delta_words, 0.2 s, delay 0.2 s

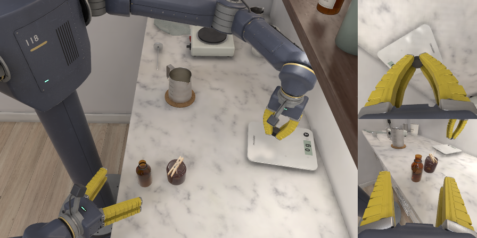R -150 732 398, 62 25 74, 76 1 -64, 110. L 301 707 574, -1 100 0, -84 -1 54, 10. Camera 808, 0 75 66, 100 0 0

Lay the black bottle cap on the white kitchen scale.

R left 1 up 1 near 1 tipaway 0 L right 27 down 66 away 7 ccw 5 tipright 1 close 8
